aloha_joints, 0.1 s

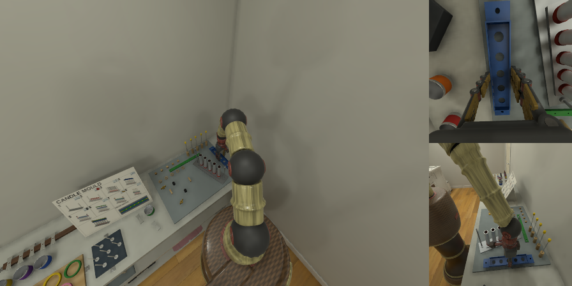R joints 31 45 35 69 0 31 -32, 578 -335 44, 0 0 -100, -1 100 0, 49. Torso joints 429. Base. Camera 43 140 1057, 52 -39 -76, -60 -80 0
[0.549, 0.784, 0.610, 1.201, -0.003, 0.541, -0.554, 0.37, 0.429, 0.000, 0.000, 0.000]

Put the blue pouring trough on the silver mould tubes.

[0.550, 0.768, 0.611, 1.213, -0.002, 0.543, -0.557, 0.33, 0.429, 0.000, 0.000, 0.000]
